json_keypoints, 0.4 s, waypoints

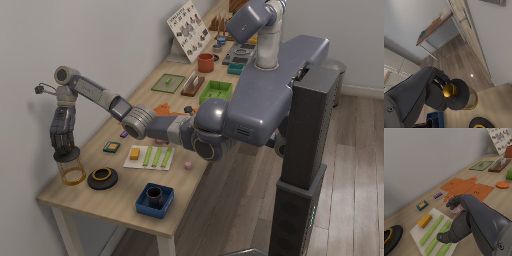R 495 -108 900, 56 57 -60, 71 -70 0, 72, tips 15 3 124, 24 90 126, 6 91 126, -10 40 66, -21 39 60. L 628 297 1075, -1 0 -100, 40 -92 -1, 31, tips 16 -23 124, 22 -70 126, 4 -69 125, -12 -62 122, -27 -64 109. Base. Camera -313 935 1882, 44 -68 -59, -85 -52 -4
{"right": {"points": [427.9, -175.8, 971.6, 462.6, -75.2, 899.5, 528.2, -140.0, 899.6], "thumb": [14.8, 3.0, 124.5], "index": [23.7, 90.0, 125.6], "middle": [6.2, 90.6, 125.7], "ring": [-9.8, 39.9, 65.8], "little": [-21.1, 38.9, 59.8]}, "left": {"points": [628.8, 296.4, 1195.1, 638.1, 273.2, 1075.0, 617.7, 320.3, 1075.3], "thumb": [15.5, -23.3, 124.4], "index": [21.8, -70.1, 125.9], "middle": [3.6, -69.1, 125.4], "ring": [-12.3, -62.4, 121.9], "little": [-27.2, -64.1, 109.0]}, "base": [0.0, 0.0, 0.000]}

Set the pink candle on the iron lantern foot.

{"right": {"points": [445.6, -235.3, 956.2, 511.9, -146.7, 890.6, 556.0, -228.0, 890.6], "thumb": [14.9, 3.3, 124.5], "index": [23.7, 90.6, 125.5], "ring": [-9.8, 39.8, 65.7], "little": [-20.8, 38.9, 59.8]}, "left": {"points": [628.5, 296.6, 1196.3, 634.8, 280.2, 1076.2, 620.4, 313.5, 1076.4], "thumb": [17.6, -53.2, 114.5], "index": [20.4, -49.4, 119.8], "middle": [4.4, -57.8, 121.3], "ring": [-12.4, -62.4, 121.9], "little": [-27.1, -64.1, 109.0]}, "base": [0.1, -0.2, 0.000]}
